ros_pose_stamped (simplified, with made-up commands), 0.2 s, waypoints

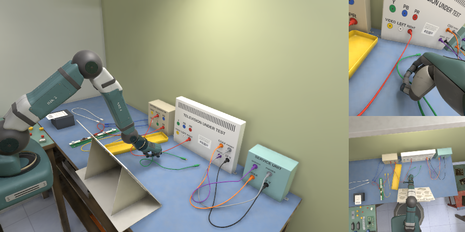R 613 -45 20, 19 29 -94, 85 -53 0, 0, tips 17 38 107, 19 51 108, 7 45 63. Base. Camera 13 -795 720, 63 64 -43, 73 -68 5
pose: {position: {x: 0.6125, y: -0.0451, z: 0.0197}, orientation: {x: -0.862, y: -0.476, z: -0.154, w: 0.083}}
gripper: {position: 0.0000}
thumb: {thumb_x: 0.0174, thumb_y: 0.0384, thumb_z: 0.1067}
index: {index_x: 0.0192, index_y: 0.0512, index_z: 0.1083}
middle: {middle_x: 0.0067, middle_y: 0.0449, middle_z: 0.0630}
base: {forward: 0.0000, left: 0.0000, turn_left: 0.000}

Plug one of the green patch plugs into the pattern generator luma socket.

pose: {position: {x: 0.6112, y: -0.0378, z: 0.0093}, orientation: {x: -0.859, y: -0.481, z: -0.153, w: 0.084}}
thumb: {thumb_x: 0.0186, thumb_y: 0.0459, thumb_z: 0.1025}
index: {index_x: 0.0203, index_y: 0.0449, index_z: 0.1039}
middle: {middle_x: 0.0067, middle_y: 0.0444, middle_z: 0.0633}
